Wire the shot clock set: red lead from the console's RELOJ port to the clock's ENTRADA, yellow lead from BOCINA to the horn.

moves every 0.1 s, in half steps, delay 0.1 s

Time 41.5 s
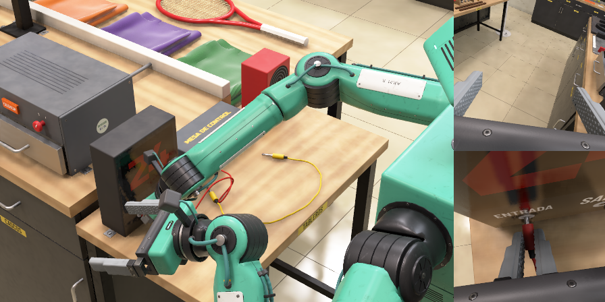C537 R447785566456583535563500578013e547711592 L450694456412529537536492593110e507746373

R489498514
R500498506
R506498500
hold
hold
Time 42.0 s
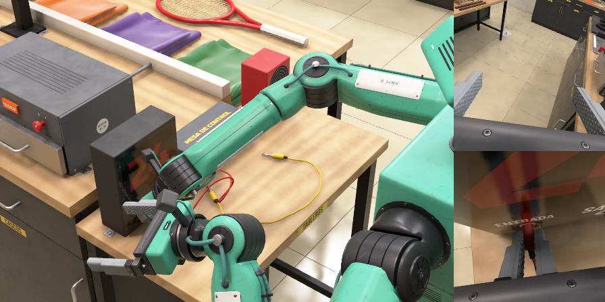C537 R446785568455582536563500578013e547711592 L449694456412529537536492593110e507746373

R506498500
hold
R506498500500500500519
hold
hold
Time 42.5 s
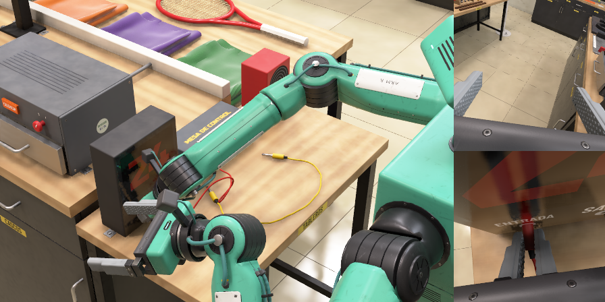C537 R446785568455582536563501578022e547711593 L449694456412529537536492593110e507746373

hold
R504494496
R515476487
R531454480
R551440485
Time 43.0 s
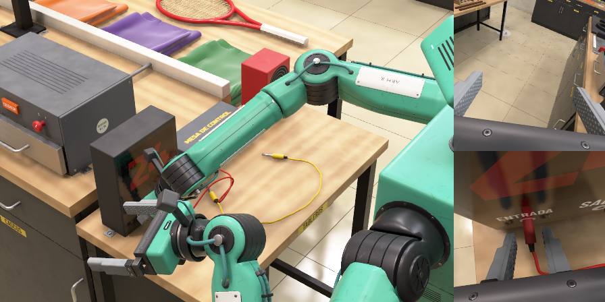C537 R448782566455582536563500578032e547709593 L449694456412529537536492593110e507746373

R568440496500498500500
R585450521500494500500
R600462546501490499500
R606472560499488499500e575456589
R607478567499488499500
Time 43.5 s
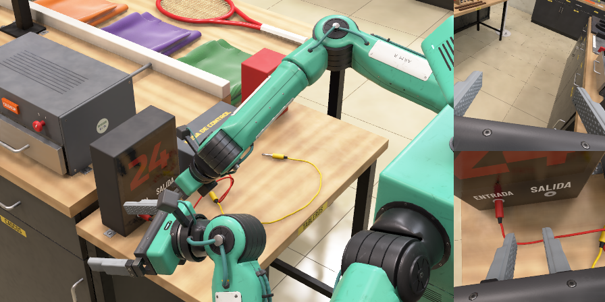C537 R468770570453582534558500581032e558696608 L449694456412529537536492593110e507746373

R606484569499488499500
R602490570500490497500
R601496577500490497500e603484574
R599502581500488500500e610490570
R595508583500488500500e616498564
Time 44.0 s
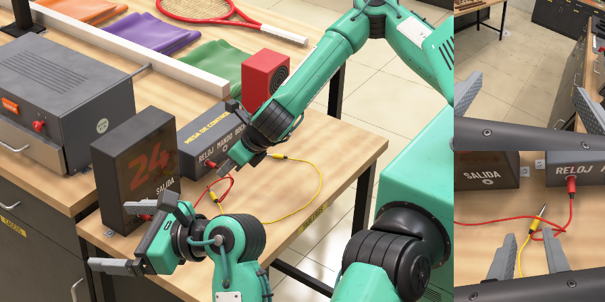C537 R495767589450582528550500587032e583689630 L449694456412529537536491593110e508746373

R591512584499490499500e619504556
R592516586500490497500e624512550
R591514584500488500500e628512540
R591514584500488500500
R589516583499490499500
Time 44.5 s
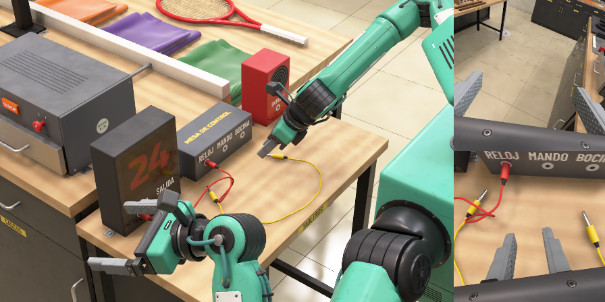C537 R519771611447582523540500592032e617690645 L449694456412529537536492593110e508747373

R585522582499490499500
R572526572500490500500e609538505
R543536553e567538503
R513540529501498499500
R499526510
